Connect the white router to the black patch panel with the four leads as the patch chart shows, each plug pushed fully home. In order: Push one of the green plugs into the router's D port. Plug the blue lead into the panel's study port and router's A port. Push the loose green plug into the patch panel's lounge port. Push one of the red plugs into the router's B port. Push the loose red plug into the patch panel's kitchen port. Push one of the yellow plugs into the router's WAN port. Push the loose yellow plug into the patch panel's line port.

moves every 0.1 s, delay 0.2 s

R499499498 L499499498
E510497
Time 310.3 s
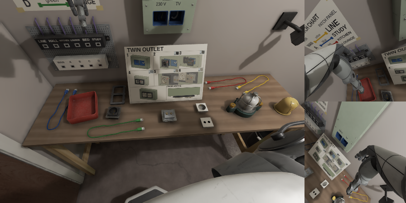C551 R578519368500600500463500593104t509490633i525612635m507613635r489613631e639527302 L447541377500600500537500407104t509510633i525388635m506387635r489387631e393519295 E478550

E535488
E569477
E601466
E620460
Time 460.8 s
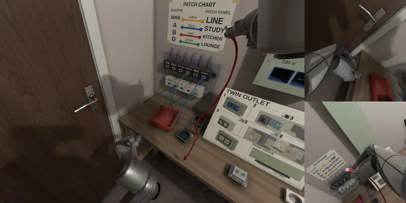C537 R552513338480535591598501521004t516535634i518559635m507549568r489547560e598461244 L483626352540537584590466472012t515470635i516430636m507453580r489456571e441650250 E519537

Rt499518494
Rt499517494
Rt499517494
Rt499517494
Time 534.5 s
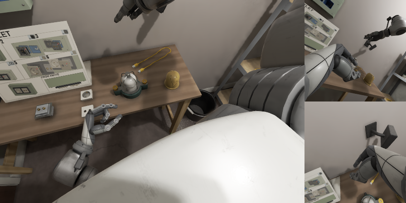C561 R474566377426566511526514596011t515531634i516570636m507547580r489543571e579487347 L469615307583517553546534418012t515469634i517430635m507453580r489456571e420632176 E469560

hold
R501504500501498499500
R504511501501495498500
R508521503502491497500
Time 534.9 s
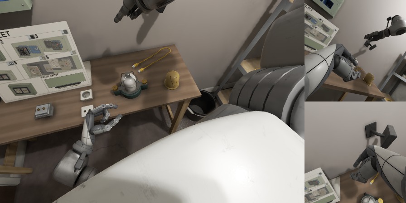C561 R474566377426566511526514596011t515531634i516570636m507547580r489543571e579487347 L469615306583517553546534418012t515469634i517430635m507453580r489456571e420632176 E469560

R510530505503487496500
R512539506505484495500
R514544507505481494500e515530510
R515547508505480494500e519537511
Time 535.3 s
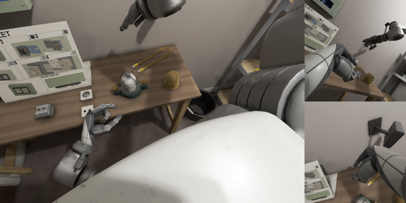C561 R477576379428569502512510599011t515531634i516570636m507547580r489543571e581491349 L469615306583517553546534418012t515469634i517430635m507453580r489456571e420632176 E469560

R516548508505480494500e519540510
R516548508506480494500e515538509
R515547508506480494500e511534508
R513544508505482494500e503531509
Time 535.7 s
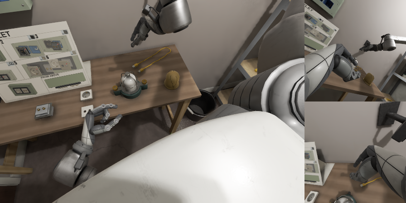C561 R483596381436576488485503599011t515531634i516570636m507547580r489543571e588505353 L469615306583517553546534418012t515469634i517430635m507453580r489456571e419632176 E469560

R511541508504485495500e499527509
R509537508502488497500e499526508
R507533508501491499500e497525508
R506530508501494500500e496521507
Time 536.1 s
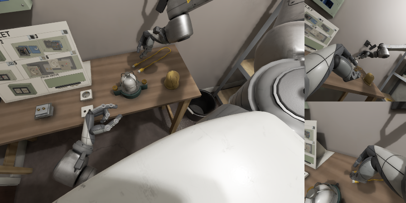C561 R489614385446582479461499592011t515531634i516570636m507547580r489543571e590517356 L469615306583517553546534418012t515469634i517430635m507453580r489456571e419632176 E469560

R505528508501496500500e494521507
R505528508500497500500
R505527508500497500500
R504524507500496500500
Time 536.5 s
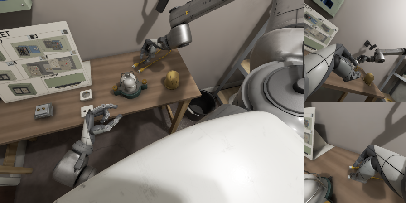C561 R492627388449582475454498589011t515531634i516570636m507547580r489543571e588526359 L469615306583517553546534418012t515469634i517430635m507453580r489456571e420632176 E469560

R504520506501497500500
R502514504501498500500
R502509502
R500503500
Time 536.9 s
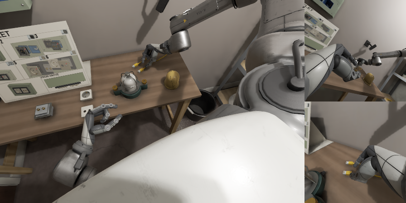C561 R494637391450582472449498586011t515531634i516570636m507547580r489543571e585533362 L469615306583517553546534418012t515469634i517430635m507453580r489456571e420632176 E469560

hold
hold
hold
R497500497
R493501495501500499500
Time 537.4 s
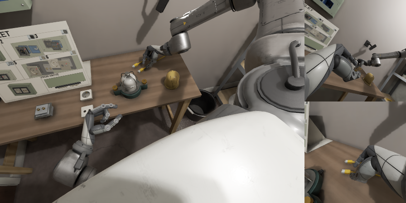C561 R494639392450582472449498586011t515531634i516570636m507547580r489543571e585535362 L469615306583517553546534418012t515469634i517430635m507453580r489456571e419632176 E469560

R490504492502500498500
R489506492
R493508494502500499500
R496508497501500500500
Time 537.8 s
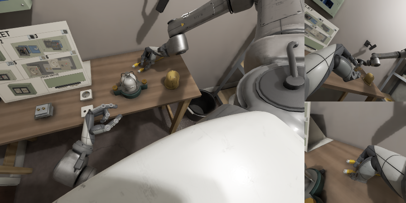C561 R491640390451583473449498586011t515531634i516570636m507547580r489543571e585537362 L469615306583517553546534418012t515469634i517430635m507453580r489456571e420632176 E469560

R498507498
R498505498
hold
hold
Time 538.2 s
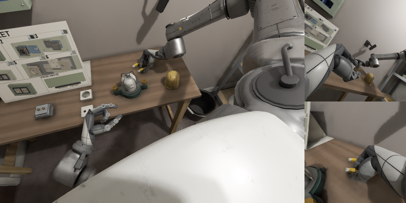C561 R489643389452584474449497586011t515531634i516570636m507547580r489543571e584542363 L469615306583517553546534418012t515469634i517430635m507453580r489456571e419632176 E469560

hold
Rt500500501i500497500
Rt500503501i500494500
hold
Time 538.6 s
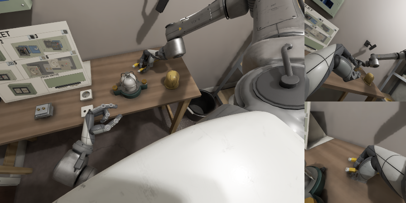C561 R489643389452584474449497586011t515532634i516570636m507547580r489543571e584542363 L469615307583517553546534418012t515469634i517430635m507453580r489456571e419632176 E469560

Rt501505500i501494500
Rt501506500i501494500
Rt501506500i501494500
R499503499t500503499i500497499
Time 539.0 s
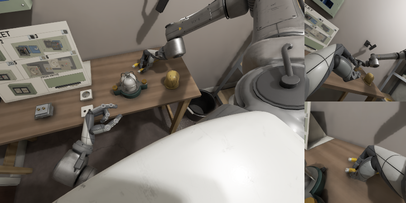C561 R489643389452584474449497586005t516534635i517563636m507547580r489543571e584541363 L469615307583517553546534418012t515469634i517430635m507453580r489456571e419632176 E469560

Rt502516495i503485494m500500498r500500499
Rt503529488i505473487m500500496r500500497
Rt505538482i507466481
Rt505537482m500500497r500500497
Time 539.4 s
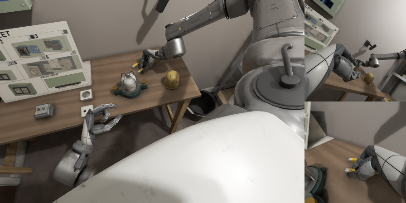C561 R489643389452584474449497586002t516535635i518560636m507547579r489543570e584541363 L469615307583517553546534418012t515469634i517430635m507453580r489456571e419632176 E469560

Rt505536483m500500497r500500497
Rt504536483i507466481m500500497r500500497
Rt504536483m500500497r500501497
Rt504536483m500500497r500501497
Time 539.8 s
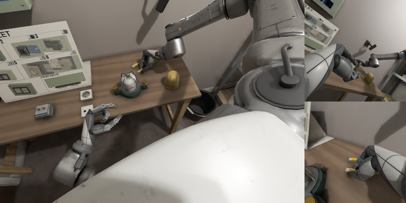C561 R489644389452584474449497586001t516537634i517560635m507547574r489543566e584542363 L469615307583517553546534418012t515469634i517430635m507453580r489456571e419632176 E469560

Rt504536483m500500497r500501497
R499499500501501500500t504536483m500500497r500501497
R499496499501502500500t504536483m500500497
R498490498500503501500t504536483m500501498r500501498e509504497
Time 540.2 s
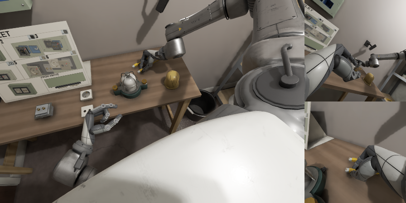C561 R489644389452584474449497586001t516537634i518560635m507547571r489545562e584542363 L469615307583517553546534418012t515469634i517430635m507453580r489456571e419632176 E469560

R497484496500505501500t503529488i505472486m500501498r500501499e511501495
R497477495500507501500t502523492i504478491m500501498r500502499e512498495
R495472495500508500500t502521493i503480492e513497494
R492467494499508500500t502519494i503481493e512494494
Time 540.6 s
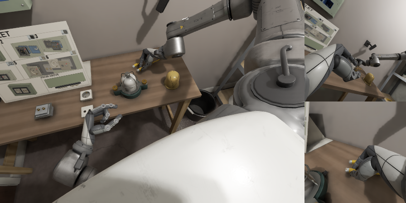C561 R488639388450583477454497589002t516537634i518560635m507548568r489546560e587543361 L469615306583517553546534418012t515469634i517430635m507453580r489456571e419632176 E469560

R490464493499508501500t502523491i504478490e507490496
R487458492499508501500t503527490i505474488m500500501
R485454490500508501500t503530487i505471485
R482450489500508501500t504533485i505469483
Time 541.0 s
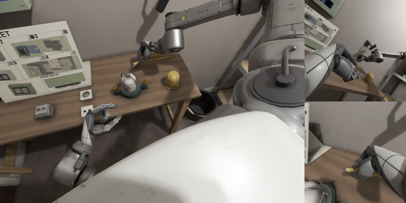C561 R485626387447583482465498594002t516536634i519560636m507549567r489547560e592540359 L469614306583517553546534418012t515469634i517430635m507453580r489456571e419632176 E469560

R482448489500508501500t505537483i506466481r500499500
R481447489499508501500t504536483
R480447488499508501500t505536483
R480446488500507501500t505536483e484478504
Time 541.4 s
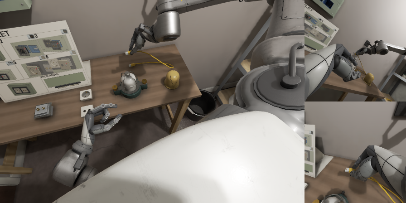C561 R478605383444582488476498597002t516536634i517560636m507549568r489547560e593533358 L469614306583517553546534418012t515469634i517430635m507453580r489456571e419632176 E469560

R480446489500507500500t504536483e484475504
R481446490500507500500t504536483
R482447490500506501500t504536483
R483447492500505501500t504536483
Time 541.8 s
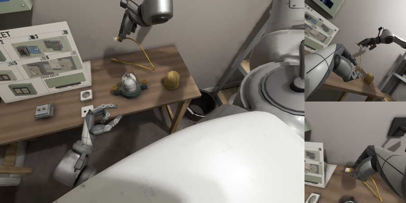C561 R470584379442581494487498599002t516537634i517560636m507549568r489546560e588524359 L469615306583517553546534418012t515469634i517430635m507453580r489456571e420632176 E469560

R484447494500504501500t504536483
R485447495t504536483
R486448496500500501500t504536483e488477497
R487447497500500501500t504536483
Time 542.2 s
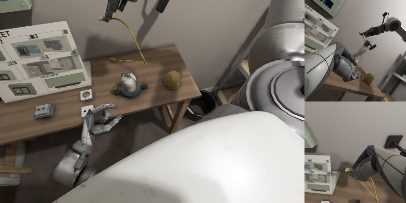C561 R463562377441581498494498600002t516537634i518560636m507549568r489546560e582516360 L469615306583517553546534418012t515469634i517430635m507453580r489456571e420632176 E469560

R487447498t504536483
R487447497500500501500t503529488i505472486m500500499
R487448497t503530488
R487449497500501502500t504533485i506469483
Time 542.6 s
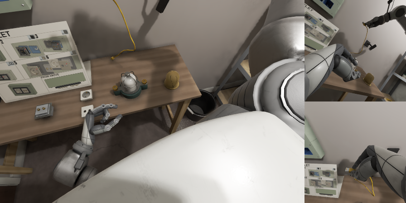C561 R458541376440580498494498600002t516537634i518560636m507549568r489546560e577507359 L469615306583517553546534418012t515469634i517430635m507453580r489456571e420632176 E469560

R486451497500503503500t504536483i506466481
R485454496500505504500t504536483m500500501
R484458495500508505500t505536483
R483463493500511506500t505536483e476479494
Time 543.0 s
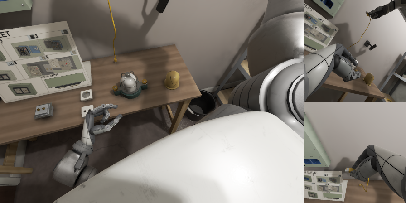C561 R452521376438578499497499600002t516537634i518560636m507549567r489546560e570500357 L469615306583517553546534418012t515469634i517430635m507453580r489456571e420632176 E469560

R482467491500513507500t505536483e473477492
R480473487500513507500t505536483
R479480484500513506500t505536483
R477487480501513504500t505536483
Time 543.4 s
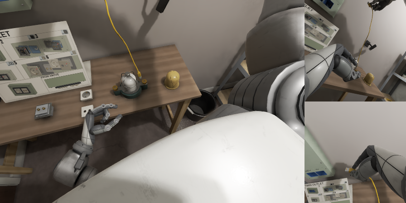C561 R445506373432573508512500599002t516537634i518560636m507549568r489546560e561491355 L469615306583517553546534418012t515469634i517430635m507453580r489456571e420632176 E469560

R476491476501512502500t505536483
R476495473500511501500t505536483
R478498471500510501500t503529488i505472486m500500499
R483500469500509500500t503530488
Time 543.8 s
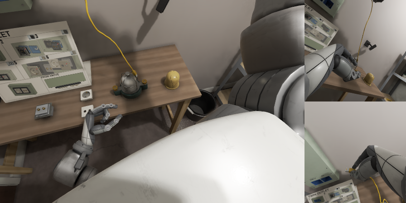C561 R435501366431569521529501596002t516537634i518560636m507549568r489546560e546484351 L469615306583517553546534418012t515469634i517430635m507453580r489456571e420632176 E469560

R488500467500508500500t504528489i505473487
R495499465500506500500t502520493i503481492r500501499
R500499464501505500500t502518494i503484493r500501500
R505499463500504500500t502520493i503482492e489480479
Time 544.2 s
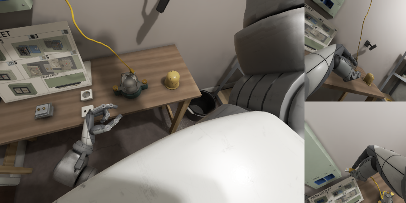C561 R429501354433569529541501591002t516536634i518560636m507549567r489546560e532478345 L469615306583517553546534418012t515469634i517430635m507453580r489456571e420632176 E469560

R507500462500503499500t503523491i504478490r500500501e495473472
R508499461500502499500t503526490i505474488e497473471
R508499463500502500500t504529488i506471486m500500501e497478472
R507499470499502500500t504533486i506468484e498481475
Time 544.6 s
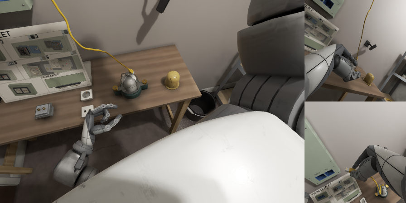C561 R430501339435569533546500589002t516537634i517561635m507549567r489547560e527470336 L469615306583517553546534418012t515469634i517430635m507453580r489456571e420632176 E469560

R506500476499502500500t504536484i507465481e497487481
R505500482t504536483
R504500488500501499500t504533485i506468483
Rt503525490i504475488m500500499r500500499
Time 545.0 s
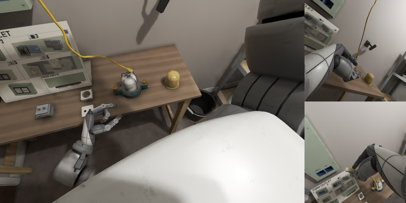C561 R432501327436568535548501588002t516537634i518560636m507549568r489547560e527462327 L469615307583517553546534418012t515469634i517430635m507453580r489456571e420632177 E469560

R502499498t502517494i503483493
Rt502517494
Rt502517494
Rt502517495r500500501
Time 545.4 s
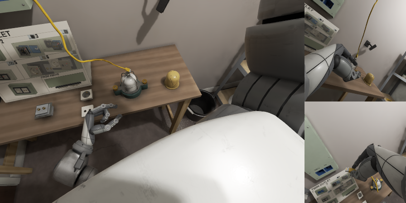C561 R433501325437569535549500587002t516536634i519561636m507549567r489547559e526461325 L469615307583517553546534418012t515469634i517430635m507453580r489456571e420632176 E469560

hold
R502499500
R503499500
hold
